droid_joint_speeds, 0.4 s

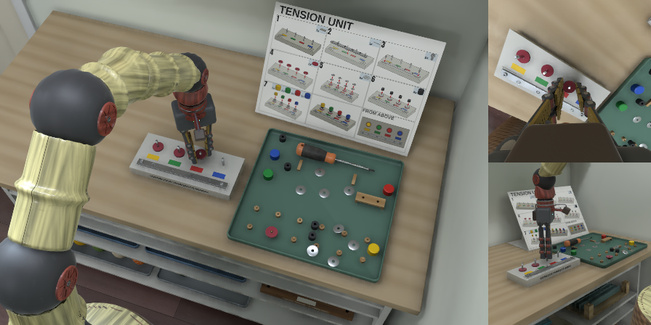R joints -18 14 31 88 0 46 -35, 579 174 66, 0 0 -100, 79 -61 0, 26. Torso joints 141. Camera 35 -401 1153, 44 35 -83, 60 -80 -3

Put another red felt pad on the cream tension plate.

[0.00, 0.00, 0.01, 0.00, 0.00, -0.01, 0.00, 0.84, 0.000]
